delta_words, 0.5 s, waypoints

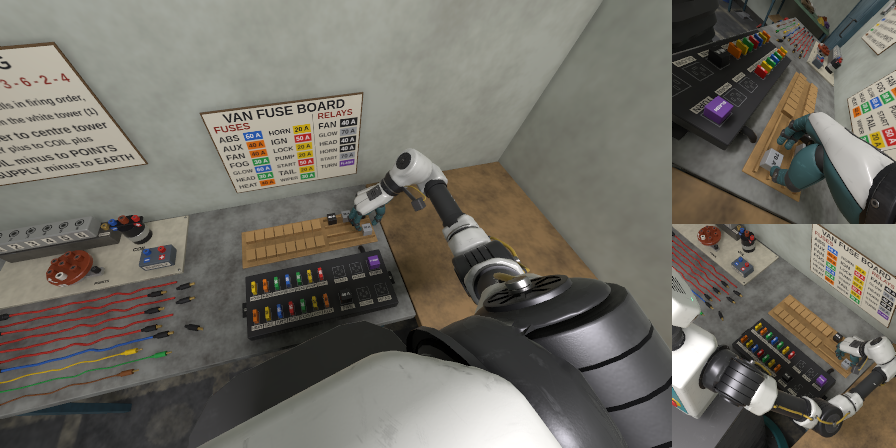R 91 656 456, 0 100 -1, -97 -1 -23, 34, tips 15 23 124, 24 71 125, 6 72 126, -10 41 66, -21 39 59. Base. Head -25 55. Camera 720, 0 82 57, 100 0 0

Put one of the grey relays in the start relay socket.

R right 2 down 18 away 1 tipaway 1 open 1t500500500i500501500m500500500r500500500l500500500 B500500500
